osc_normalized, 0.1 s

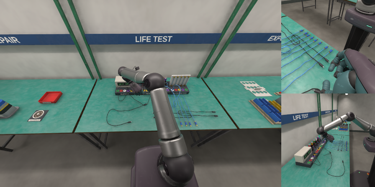R 573 117 194, 20 -44 -87, -91 -41 -1, 11, tips 18 29 107, 17 66 108, 6 44 74, -10 40 66, -22 39 59. Base. Camera 22 153 785, 67 -2 -74, -3 -100 0

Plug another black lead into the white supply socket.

[0.000, -0.001, -0.087, 0.000, 0.000, 0.000, 0.77, 0.000, 0.000, 0.000, 0.000, 0.000, 0.000, 0.000, 0.000, 0.000, 0.000, 0.000, 0.000, 0.000, 0.000, 0.000, 0.000, 0.000, 0.000]
